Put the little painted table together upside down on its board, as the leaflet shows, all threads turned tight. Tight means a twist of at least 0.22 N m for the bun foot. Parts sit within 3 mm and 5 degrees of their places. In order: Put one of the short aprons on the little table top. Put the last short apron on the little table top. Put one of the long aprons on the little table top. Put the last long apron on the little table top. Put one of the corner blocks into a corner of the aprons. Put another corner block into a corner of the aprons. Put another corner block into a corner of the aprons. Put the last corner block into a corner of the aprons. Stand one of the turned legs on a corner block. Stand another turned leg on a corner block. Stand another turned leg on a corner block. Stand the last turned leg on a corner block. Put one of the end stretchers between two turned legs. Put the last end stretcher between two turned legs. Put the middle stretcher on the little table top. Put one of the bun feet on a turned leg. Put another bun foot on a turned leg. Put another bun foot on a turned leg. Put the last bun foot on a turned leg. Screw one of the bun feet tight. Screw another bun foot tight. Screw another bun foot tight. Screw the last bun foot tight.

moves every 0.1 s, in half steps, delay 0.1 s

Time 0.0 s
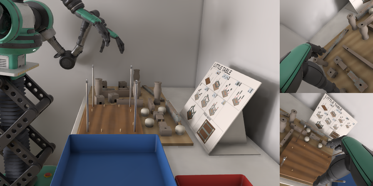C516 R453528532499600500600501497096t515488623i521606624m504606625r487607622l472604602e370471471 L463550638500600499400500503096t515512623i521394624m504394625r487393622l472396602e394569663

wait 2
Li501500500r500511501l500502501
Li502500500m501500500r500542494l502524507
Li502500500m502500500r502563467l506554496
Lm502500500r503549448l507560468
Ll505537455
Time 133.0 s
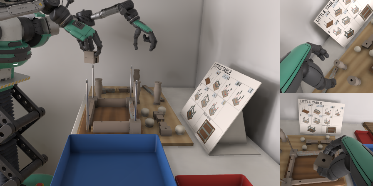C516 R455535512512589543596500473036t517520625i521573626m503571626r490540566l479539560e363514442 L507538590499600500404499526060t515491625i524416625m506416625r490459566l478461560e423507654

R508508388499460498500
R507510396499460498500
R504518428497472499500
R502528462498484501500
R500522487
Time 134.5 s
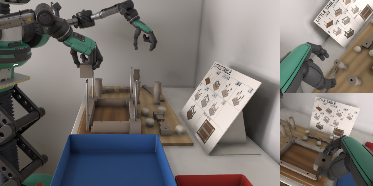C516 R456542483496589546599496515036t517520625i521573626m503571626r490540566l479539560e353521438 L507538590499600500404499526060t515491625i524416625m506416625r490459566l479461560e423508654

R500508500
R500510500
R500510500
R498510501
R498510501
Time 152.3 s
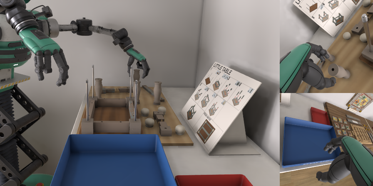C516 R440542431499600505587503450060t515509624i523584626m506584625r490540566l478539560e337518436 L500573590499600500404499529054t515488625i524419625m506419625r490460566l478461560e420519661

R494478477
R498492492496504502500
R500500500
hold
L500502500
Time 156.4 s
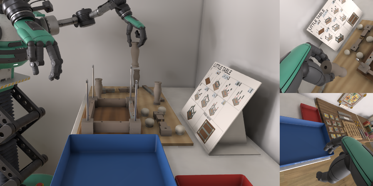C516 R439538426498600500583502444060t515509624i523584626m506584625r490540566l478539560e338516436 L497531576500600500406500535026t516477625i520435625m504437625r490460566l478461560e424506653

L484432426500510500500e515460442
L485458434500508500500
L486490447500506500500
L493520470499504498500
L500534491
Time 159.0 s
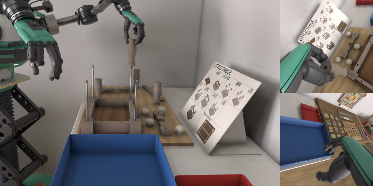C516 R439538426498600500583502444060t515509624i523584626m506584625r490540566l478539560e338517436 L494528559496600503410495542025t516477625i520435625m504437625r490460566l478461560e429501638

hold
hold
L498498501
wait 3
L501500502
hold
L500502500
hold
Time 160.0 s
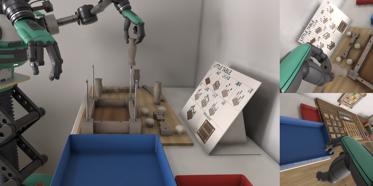C516 R439538426498600500583502444060t515509624i523584626m506584625r490540566l478539560e338517436 L494528559496600503410495542025t516477625i520435625m504437625r490460566l478461560e429501638

L500502500
hold
L498502501
L498502501
L500502500
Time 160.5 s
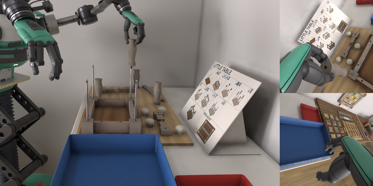C516 R439538426498600500583502444060t515509624i523584626m506584625r490540566l478539560e338517436 L494528559496600503410495542025t516477625i520435625m504437625r490460566l478461560e429501638

L500502500
L500504500
L498504501
L498504501
L500506500
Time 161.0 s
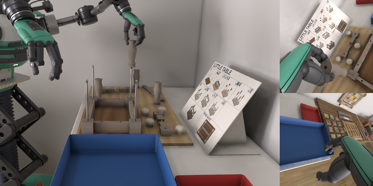C516 R439538426498600500583502444060t515509624i523584626m506584625r490540566l478539560e338517436 L494530559496600503410495542025t516477625i520435625m504437625r490460566l478461560e429502638

L500504500
hold
hold
L500518500e498502505
L500540500e500510509
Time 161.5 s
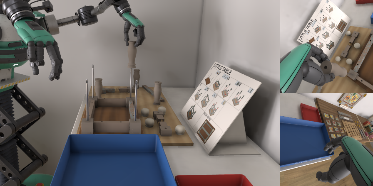C516 R439538426498600500583502444060t515509624i523584626m506584625r490540566l478539560e338517436 L494531559496600503410495542025t516477625i520435625m504437625r490460566l478461560e429502638

L500564500e502522510
L500580500e502532514
L500586500498500501500e502534514
L500586500e502530510
L499586498
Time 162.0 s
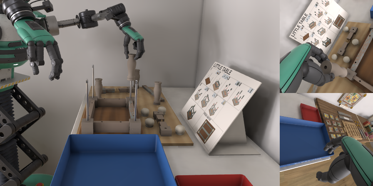C516 R439538426498600500583502444060t515509624i523584626m506584625r490540566l478539560e338517436 L494548559495600503410495543025t516476625i520435625m504437625r490460566l478461560e430508641

L499580498
L500566500
L502540499
L500522500
L500514500
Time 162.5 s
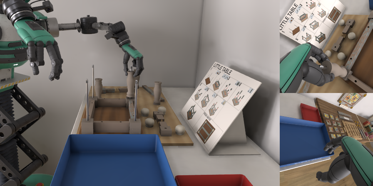C516 R439538426498600500583502444060t515509624i523584626m506584625r490540566l478539560e338517436 L494566559495600503410494543025t515477625i520436625m504437625r490460566l478461560e430515642

hold
L500502500
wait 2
L500500500502500499500t499495499i501500500m500498500
Lt500498500m500499500
Lt500501500i499500500
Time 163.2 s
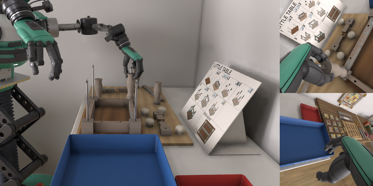C516 R439538426498600500583502444060t515509624i523584626m506584625r490540566l478539560e338517436 L494568559496600503410495543026t515477625i520435625m504437625r490460566l478461560e430516642

L502496499i499500500
L502486499498500501500t501502500i499499500m500499500
L500474500t500502500i500498500m500498500
L500456500t500504499i500494500m500493500
L503442503t500508499i502489500m501488500e498472496
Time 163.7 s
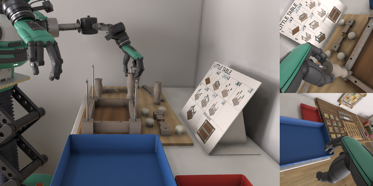C516 R439538426498600500583502444060t515509624i523584626m506584625r490540566l478539560e338517436 L494566559495600503410495543032t515481626i520433625m504435625r490460566l478461560e430515642

L520432519496496502500t500509499i503487500m502486500
L538428540492494502500t500505499i503492500
L551430554488492503500t500501500
L555436558486492502500t500499500i501499500
L561460565486492502500
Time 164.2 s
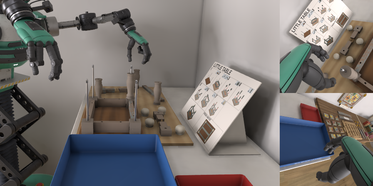C516 R439538426498600500583502444060t515509624i523584626m506584625r490540566l478539560e338517436 L501548565494600497408496539054t515489624i523419625m506419625r490460566l478461560e429510644

L564488567486492502500
L560528563487490501500
L554560554489492501500e498528510
L546578547489492501500e503532505
L542582544489494501500e502536504
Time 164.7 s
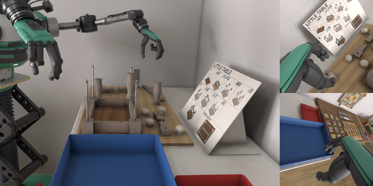C516 R439538426498600500583502444060t515509624i523584626m506584625r490540566l478539560e338517436 L517549581492599485406498533054t515488624i523419625m506419625r490460566l478461560e429514645

L540584543491494500500
L538584540491494500500
L525566526
L512550512497498499500
L503526503
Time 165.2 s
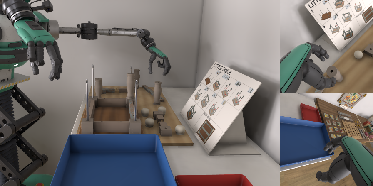C516 R439538426498600500583502444060t515509624i523584626m506584625r490540566l478539560e338517436 L527571591492597476404499528054t515488624i523419625m506419625r490460566l478461560e430524644

hold
hold
hold
L500508500
L499520498
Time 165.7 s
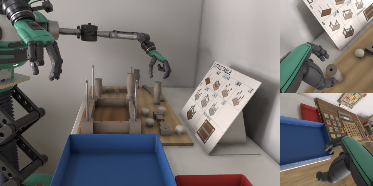C516 R439538426498600500583502444060t515509624i523584626m506584625r490540566l478539560e338517436 L528574591493597476404500528054t515488624i523419625m506419625r490460566l478461560e430526644

L499534498500498500500
L500538500
L500536500
L500526500
L498514501
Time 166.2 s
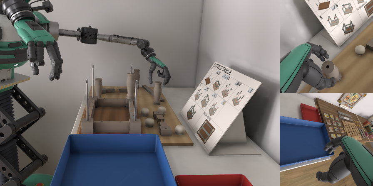C516 R439538426498600500583502444060t515509624i523584626m506584625r490540566l478539560e338517436 L528583591493597476404500527054t515488624i523419625m506419625r490460566l478461560e430529643

hold
hold
L500498500t501492500i498507500m498507500
Lt502483500i498507501m498507501
Li499507501m498507501
Lt501491500i499508500m500508500
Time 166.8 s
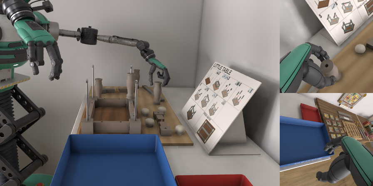C516 R439538426498600500583502444060t515509624i523584626m506584625r490540566l478539560e338517436 L527584591493597476404500527041t516481625i522424626m504424625r490460566l478461560e430530643

Li499509499m500509499
Lt500497500i499510499
Lt500494499i500511498m500507499
Lt500490498i500511498m500508499
Lt500488497i500512497m500508499
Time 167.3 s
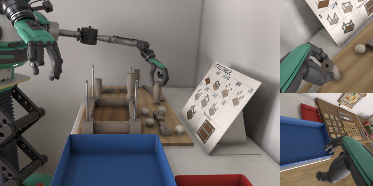C516 R439538426498600500583502444060t515509624i523584626m506584625r490540566l478539560e338517436 L527584591493597476404500527028t517476625i521432626m504434625r490460566l478461560e430530643

Lt500486497i499513496m501508498
Lt500483497
hold
L500494500
L500474500
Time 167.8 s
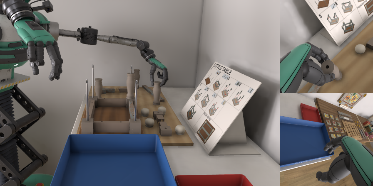C516 R439538426498600500583502444060t515509624i523584626m506584625r490540566l478539560e338517436 L527584591493597476404500527026t516477626i521435625m504437626r490460566l478461560e430530643

L499446498e502472504
L495418494e499458507
L489398485
L477398469501502502500
L466408450
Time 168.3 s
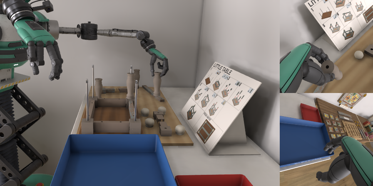C516 R439538426498600500583502444060t515509624i523584626m506584625r490540566l478539560e338517436 L527568589493597476404500527026t516477626i521435625m504437626r490460566l478461560e430523645

L459420435500504500500
L454424429
L452426425500504500500
L452428425e504462480
L453428427501504502500e501458478
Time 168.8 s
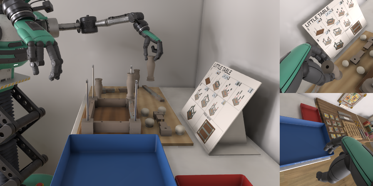C516 R439538426498600500583502444060t515509624i523584626m506584625r490540566l478539560e338517436 L516546573493597476404500529026t516477626i521435625m504437626r490460566l478461560e430514644

L451428428
L451426428500504500500
L451428428500504500500
L451432423500504500500
L450438420500504500500
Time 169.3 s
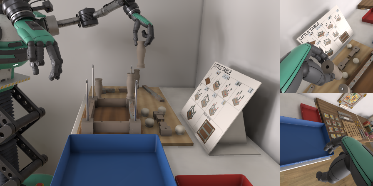C516 R439538426498600500583502444060t515509624i523584626m506584625r490540566l478539560e338517436 L503527554492597477405500532026t516477626i521435625m504437626r490460566l478461560e431504636

L446448417500504500500e500466452
L443458414498504501500e500466447
L441470410498504501500e498474448
L440482409500504500500e498480444
L439496407500504500500e497484442
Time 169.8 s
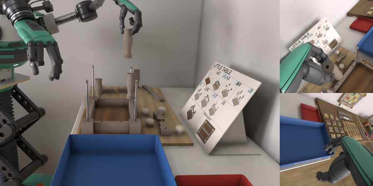C516 R439538426498600500583502444060t515509624i523584626m506584625r490540566l478539560e338517436 L488515531491597477406500535026t516477626i521435625m504437626r490460566l478461560e431496623

L439508407500504500500e497488440
L441514406500504500500e494492439
L439516407498504501500
L440518409498504501500
L440518409500504500500
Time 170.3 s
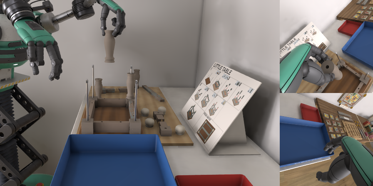C516 R439538426498600500583502444060t515509624i523584626m506584625r490540566l478539560e338516436 L472517506490597477408500539026t516477626i521435625m504437626r490460566l478461560e429493606

L440518409500504500500
L442520412e475498428
L458526438500502500500
L478530466
L493522490
